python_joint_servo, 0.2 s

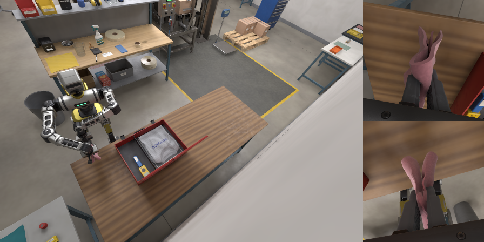R joints 95 10 -93 56 -74 102 44, 505 -65 184, -27 -1 -96, 5 -100 0, 11. L joints 107 2 -101 94 -89 79 -86, 416 -69 184, 26 1 -97, -5 100 0, 10. Torso joints 419. Base. Camera 1281 107 1512, -45 39 -80, 51 85 13
right.servo_j([1.659, 0.178, -1.624, 0.980, -1.290, 1.782, 0.776])
right.gripper.move(0.011)
left.servo_j([1.869, 0.031, -1.769, 1.637, -1.548, 1.383, -1.495])
left.gripper.move(0.010)
torso.move(0.419)
base.move(0.000, 0.000, 0.000)

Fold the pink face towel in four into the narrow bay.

right.servo_j([1.662, 0.178, -1.622, 0.979, -1.289, 1.785, 0.776])
right.gripper.move(0.006)
left.servo_j([1.873, 0.031, -1.766, 1.637, -1.545, 1.386, -1.495])
left.gripper.move(0.005)
